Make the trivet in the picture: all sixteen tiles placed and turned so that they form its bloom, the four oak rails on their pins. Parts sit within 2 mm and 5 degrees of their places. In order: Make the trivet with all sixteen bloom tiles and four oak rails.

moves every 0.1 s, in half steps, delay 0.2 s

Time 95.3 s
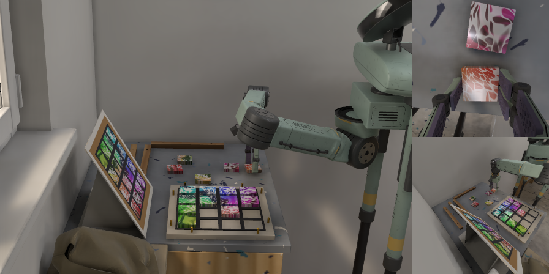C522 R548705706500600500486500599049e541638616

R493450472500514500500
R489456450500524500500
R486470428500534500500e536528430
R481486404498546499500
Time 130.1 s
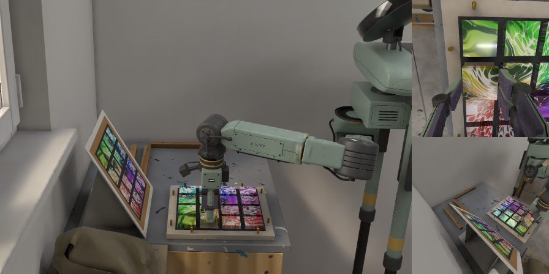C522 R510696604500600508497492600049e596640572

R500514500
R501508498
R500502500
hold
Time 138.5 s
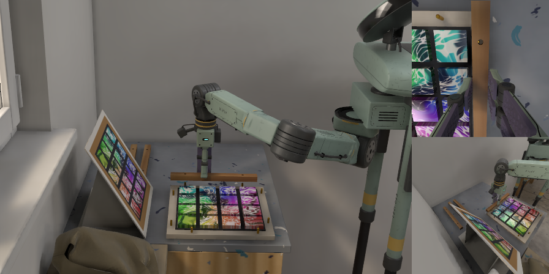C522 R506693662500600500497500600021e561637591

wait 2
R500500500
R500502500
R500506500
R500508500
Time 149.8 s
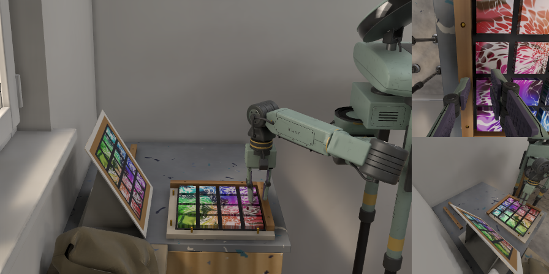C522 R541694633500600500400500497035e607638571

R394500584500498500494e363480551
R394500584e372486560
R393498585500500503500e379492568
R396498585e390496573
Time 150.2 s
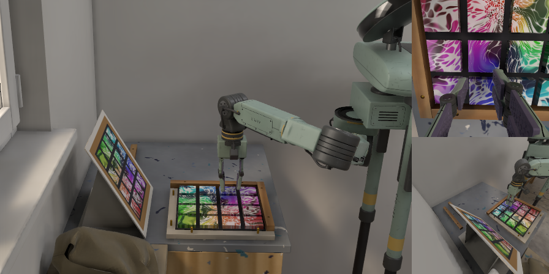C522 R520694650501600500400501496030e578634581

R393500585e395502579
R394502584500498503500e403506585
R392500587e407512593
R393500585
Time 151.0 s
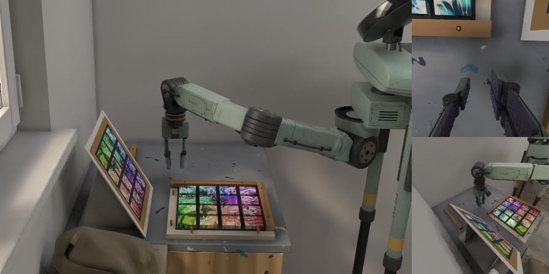C522 R478694684501600500400501495030e540637619

R450502538
R470504520
R484504508
R493506502
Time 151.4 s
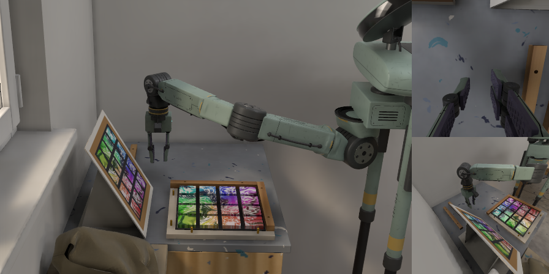C522 R467694693501600500400501495030e534640633

R497506500
hold
R500502500
hold
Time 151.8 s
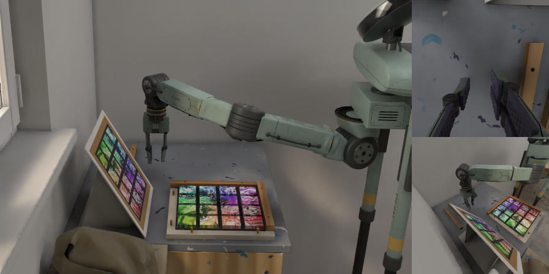C522 R466695693500600500400500495030e533640634

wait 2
B504498500
B515493500
B530485500
B542479500
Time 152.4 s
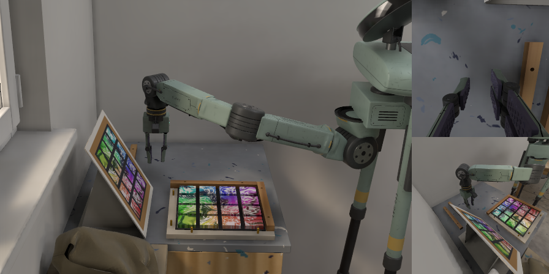C522 R464695694500600500400500495030e531640634

B546477500
B541480500
B530485500
B515492500
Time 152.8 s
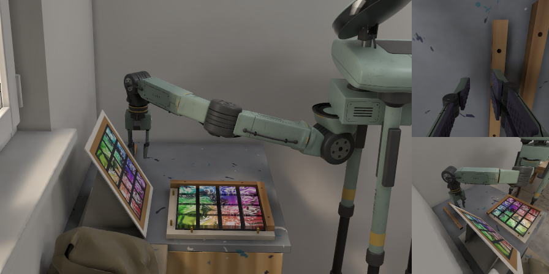C522 R446695703500600500400500495030e514640643

hold
hold
hold
hold
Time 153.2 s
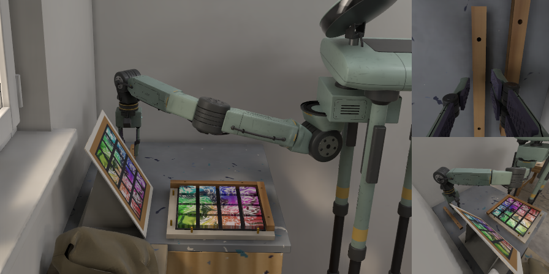C522 R443695705500600500400500495030e510640645

hold
hold
R500502500
R500504500
R500508500
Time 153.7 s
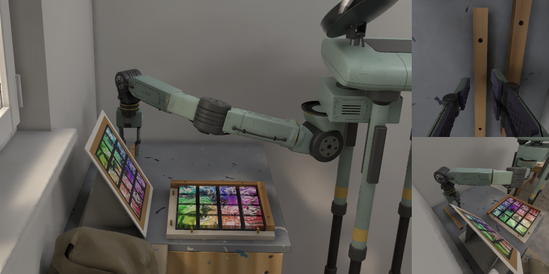C522 R443695705500600500400500495030e510640645

R500512500
R500516500
R501516498
R501512498
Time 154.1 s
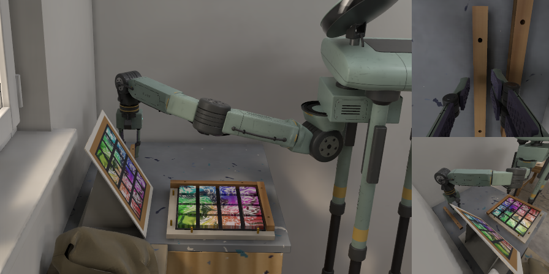C522 R443698705500600500400500495030e510641644

R500506500
hold
hold
hold
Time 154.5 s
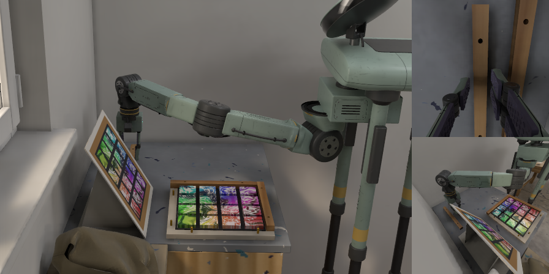C522 R443699705500600500400500495030e510642644

hold
hold
hold
R502500501
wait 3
R498508499500498500500
R498516499
R498520499
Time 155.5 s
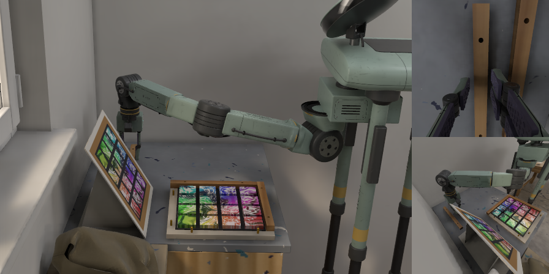C522 R443699705500600500400500495030e510642644

R500516500
R500510500
R500506500500500500470
hold
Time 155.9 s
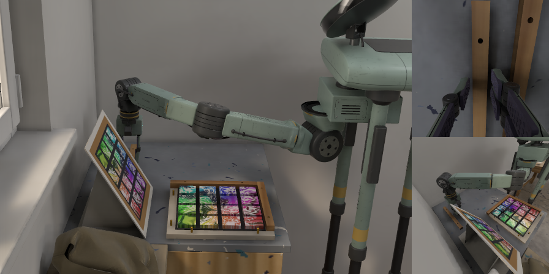C522 R443703705500600500400500495030e509644643

hold
hold
hold
hold
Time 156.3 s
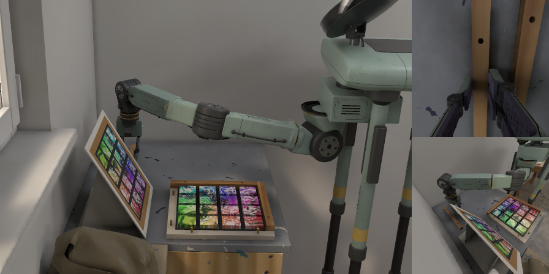C522 R443703704500600500400500494022e509644643

hold
hold
R500498500
R503486500
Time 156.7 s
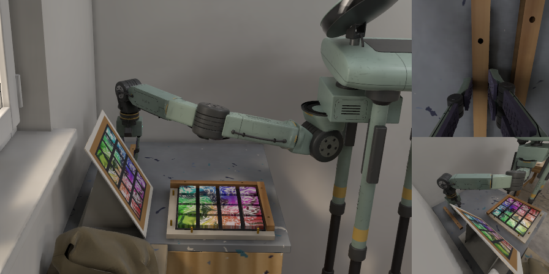C522 R443703704500600500400500494021e509644643

R504472498
R515456496
R528448493
R552454483
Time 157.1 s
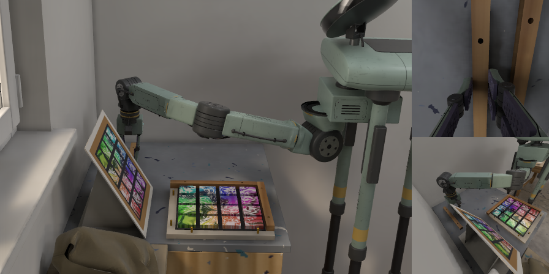C522 R443700704500600500400500495021e510641643

R574468470
R594484452
R606494436
R603500414
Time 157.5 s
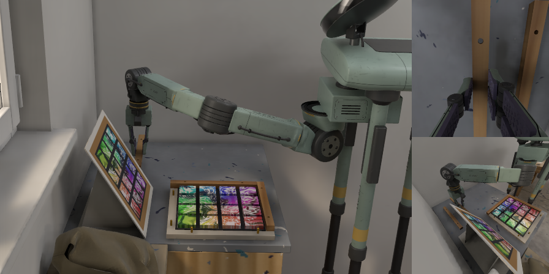C522 R455691700499600500400499495021e518634630

R592500398e579494395
R571500386501502496500e582504401
R554500376e585510411
R535500367
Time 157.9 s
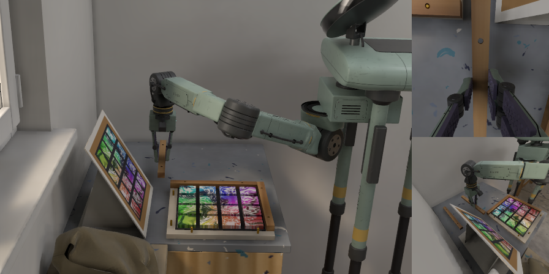C522 R475691682499600500400499495021e534632608

R524500362
R514500359
R507500361
R503502366
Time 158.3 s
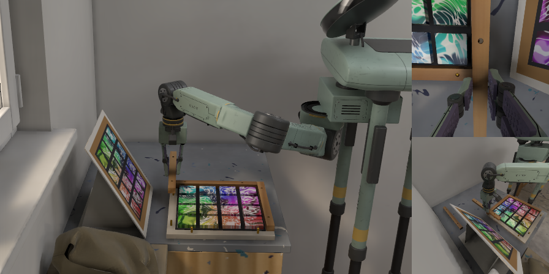C522 R482691655500600500400500496021e552635593

R504500372e559520466
R506502390497502500500
R505504415
R504506444
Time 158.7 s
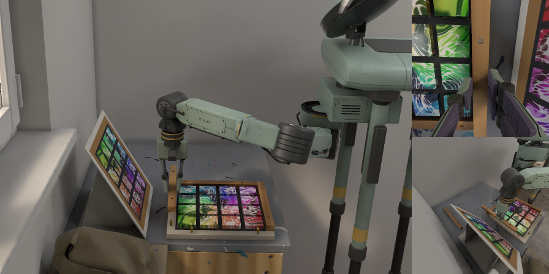C522 R483691628500600501400500496021e564638586

R503508465500500500500
R501506486
R501504496
hold
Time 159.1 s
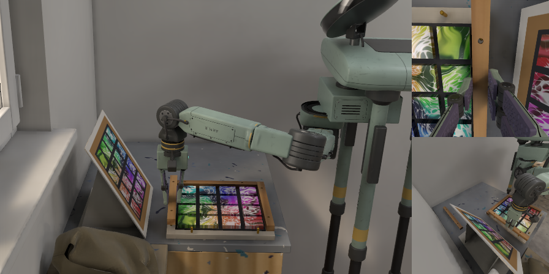C522 R484693617500600500400500497021e568640584

R500500500
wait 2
R499502502
R498504503
R498506503
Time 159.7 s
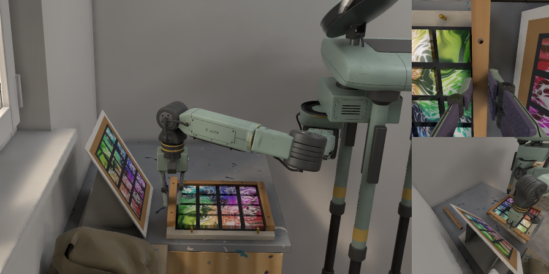C522 R484693617500600500400500497021e568640584

R500508503
R502510501
R500514500
R498516499
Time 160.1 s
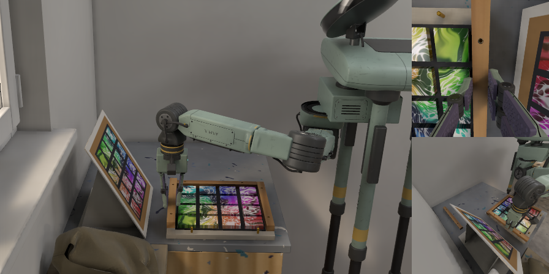C522 R484695617500600500400500497021e567641584

R500518500
R500514500
R500508500
R500504500
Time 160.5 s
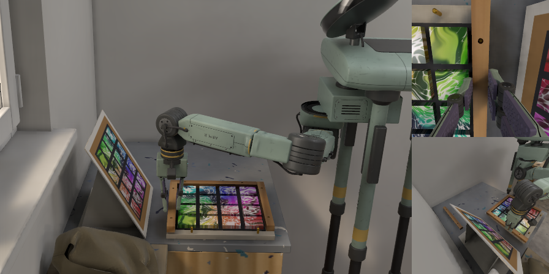C522 R484698617500600500400500497021e567642584

hold
hold
hold
R500500500500500500510
R500500500500500500507
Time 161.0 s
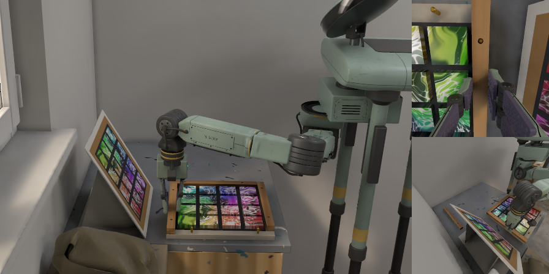C522 R484699617500600500400500497021e567642584

hold
hold
R500496500
R500488500
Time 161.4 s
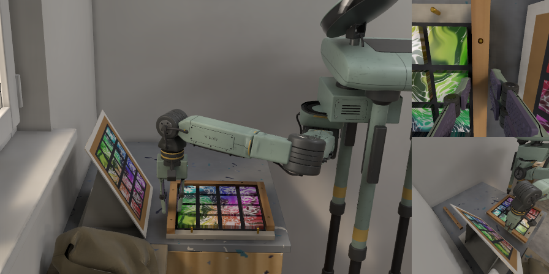C522 R484699617500600500400500497028e567642584

R499482502
R500480507
R499484519
R500492537
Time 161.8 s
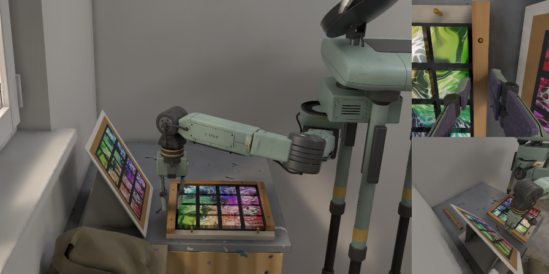C522 R484696618500600500400500497028e567641584

R498498563500500500508
R497500589
R493500609e448492524
R489500623e434490533
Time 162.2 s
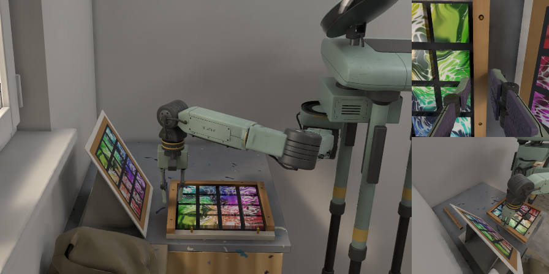C522 R483695630500600500400500497033e563639587

R483500631500500500494e422490542
R477500634
R464500630
R453500622
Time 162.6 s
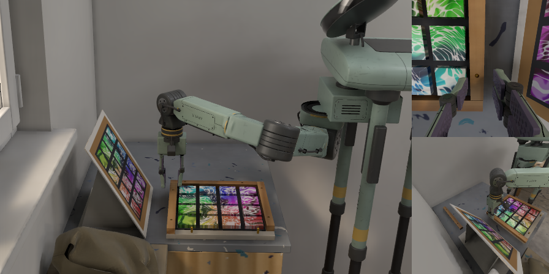C522 R480694656500600499400500497032e547636596

R438500618
R421500611
R407500593502500501500
R392500580
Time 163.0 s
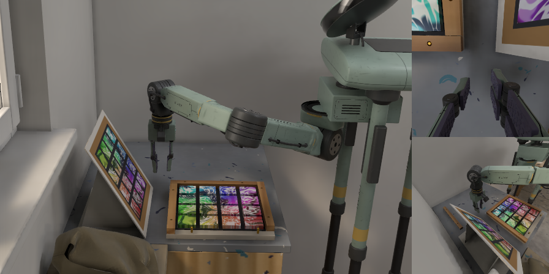C522 R468694680501600499400501497030e528635613

R384502561
R381502544
R390504529
R403510518
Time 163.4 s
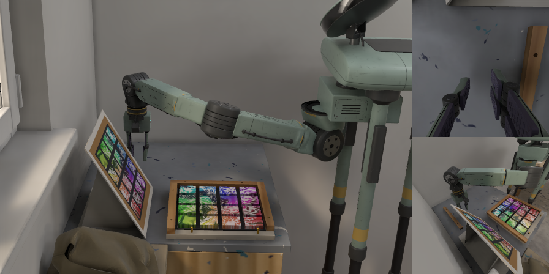C522 R445694695501600500400501497030e513639636

R427516509
R450522501
R471518496
R485514497
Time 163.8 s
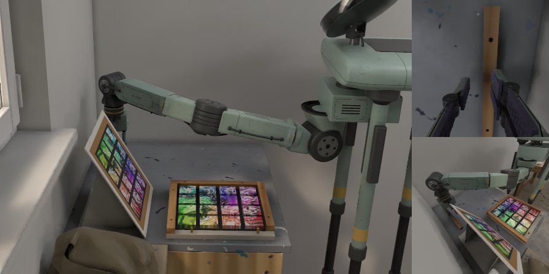C522 R430697698501600500400501497030e507644653

hold
hold
R500500497
hold
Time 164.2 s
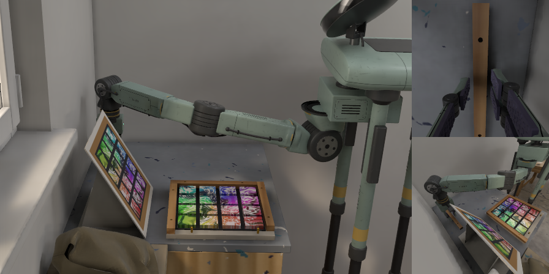C522 R428699698500600500400500497030e507646654

hold
R500508500
R500518500
R501522498
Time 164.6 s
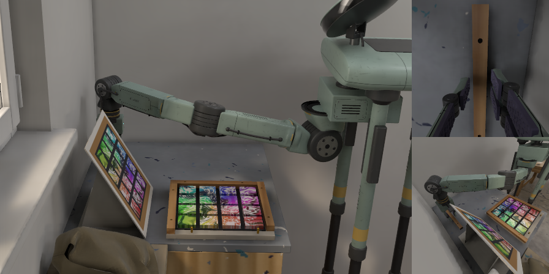C522 R428700698500600500400500497030e507646654

R501518498
R500510500
R500504500500500500470
hold
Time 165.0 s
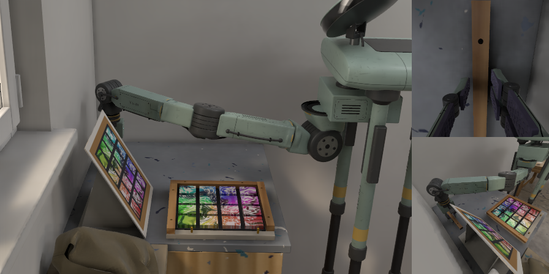C522 R428703697500600500400500497030e507647653

hold
hold
hold
hold
hold
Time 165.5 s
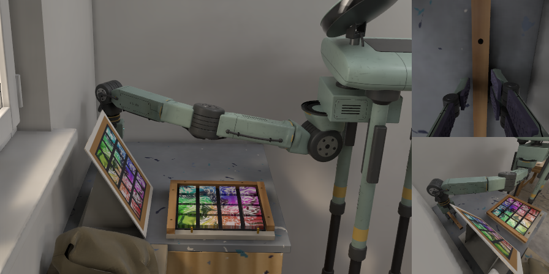C522 R428703697500600500400500497024e507647653

hold
hold
hold
R500498500
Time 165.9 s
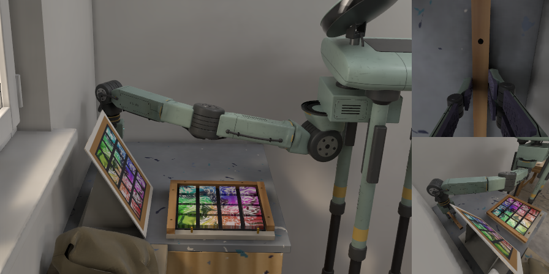C522 R428703697500600500400500497021e507647653

R502488501
R504472501
R512456501500502500500
R522446501500504500500
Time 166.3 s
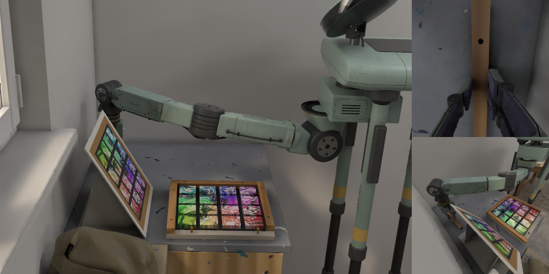C522 R428702697500600500400500497021e507646653

R536454502500508500500
R552468503501510498500
R570484502501514498500
R589492500501518498500e527486426
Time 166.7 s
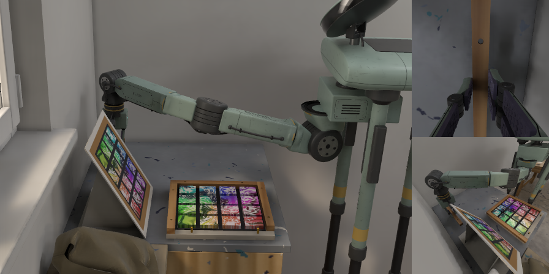C522 R434693698499600500400499501021e510640647

R606498498501524498500
R618500494500528497500
R628500487500530497500
R633500481500534497500
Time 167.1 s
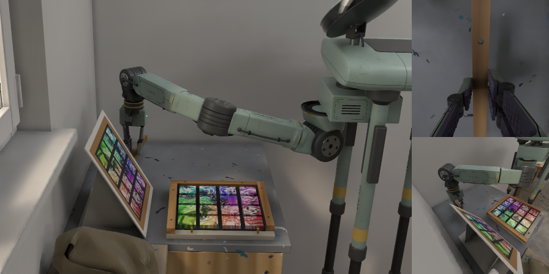C522 R453691698499600500401499515021e517637630

R634500469501538496500
R633500461501540496500e560504418
R627500449500540497500e566512417
R620500437500542497500
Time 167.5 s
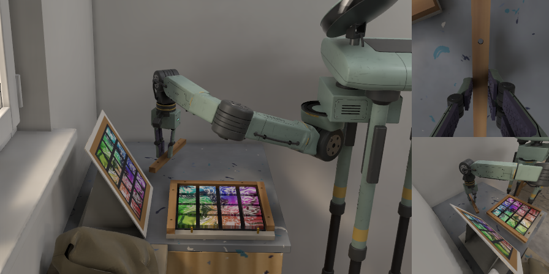C522 R480691693499600500408499539021e529634613

R609500421501544496500
R600500407501546496500
R585500394500546497500
R572500381500546497500
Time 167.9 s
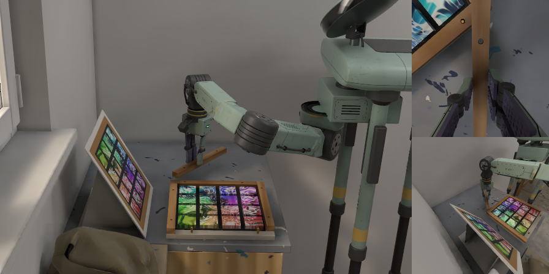C522 R504691679499600500423499564021e546639595

R553500373500544497500e637532434
R540502368500544497500e646510453
R526500363498542499500e642504468
R513500363498538499500e626498483
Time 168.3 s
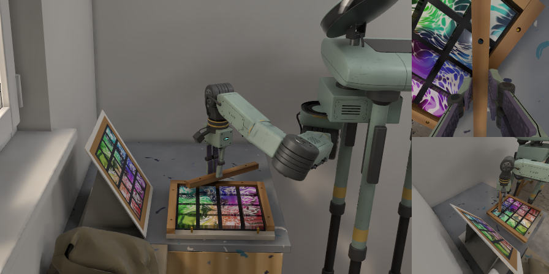C522 R517691654500600501448499585021e574645581

R500500361498536499500e609492493
R493498364500534500500e586490501
R489498373499530502500e559504501
R484500379497526500500e538498503
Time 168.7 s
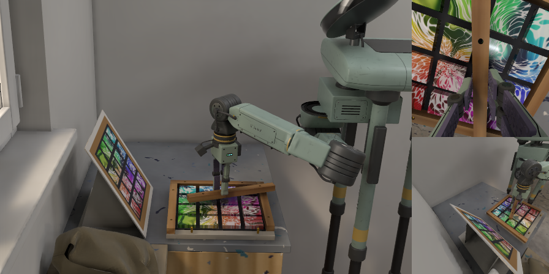C522 R519691627500600501472499596021e596645579

R482500400497522500500e522482507
R483500415497518500500e511484505
R484500434499514502500
R488504449500510500500
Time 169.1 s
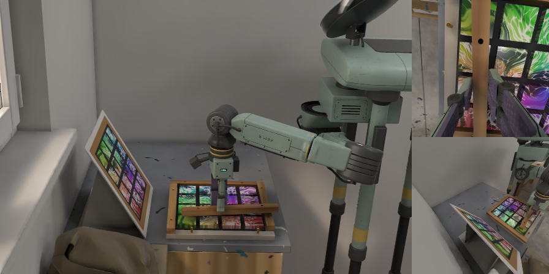C522 R516691604500600500490500599021e602643580

R491506469500506500500
R494508481
R496506492499502502500
hold
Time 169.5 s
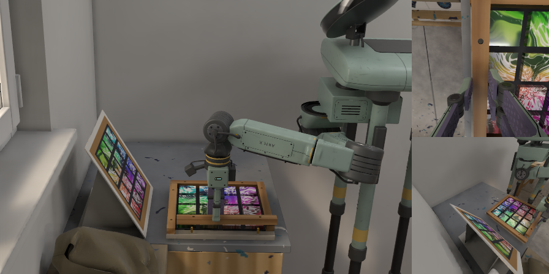C522 R514692595500600501496499600021e602645579

R500500500
hold
hold
R500502500
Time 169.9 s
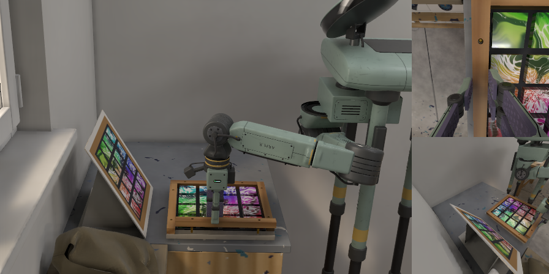C522 R514693594500600500497500600021e602646579

R498504499
R498508499
R500508500
R500510500
R500514500
